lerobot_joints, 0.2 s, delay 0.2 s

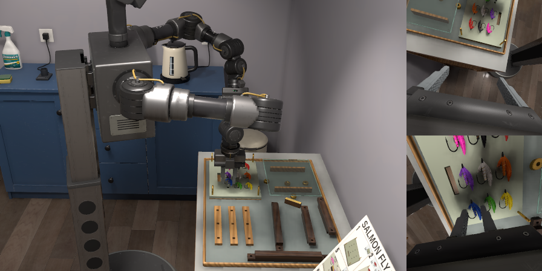R joints 87 24 -114 120 -69 -15 111, 400 -169 876, 0 1 -100, 96 -28 0, 29. L joints 93 33 -106 95 -56 19 50, 527 148 973, -12 -43 -90, -96 27 0, 110. Torso joints 794. Base. Camera -81 -1517 1850, 24 84 -48, 96 -26 1
{"right_j1.pos": 87.1, "right_j2.pos": 23.6, "right_j3.pos": -114.3, "right_j4.pos": 120.0, "right_j5.pos": -68.5, "right_j6.pos": -14.8, "right_j7.pos": 110.7, "right_grip.pos": 27, "left_j1.pos": 93.2, "left_j2.pos": 33.2, "left_j3.pos": -105.9, "left_j4.pos": 95.2, "left_j5.pos": -55.8, "left_j6.pos": 19.1, "left_j7.pos": 50.0, "left_grip.pos": 100, "t1.pos": 793.6, "forward.pos": 0.0, "left.pos": 0.0, "turn_left.pos": 0.0}

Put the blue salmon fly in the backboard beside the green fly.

{"right_j1.pos": 86.2, "right_j2.pos": 23.1, "right_j3.pos": -114.6, "right_j4.pos": 118.5, "right_j5.pos": -68.5, "right_j6.pos": -14.3, "right_j7.pos": 110.3, "right_grip.pos": 24, "left_j1.pos": 93.2, "left_j2.pos": 33.2, "left_j3.pos": -106.0, "left_j4.pos": 95.2, "left_j5.pos": -55.8, "left_j6.pos": 19.1, "left_j7.pos": 50.0, "left_grip.pos": 100, "t1.pos": 793.6, "forward.pos": 0.0, "left.pos": 0.0, "turn_left.pos": 0.0}
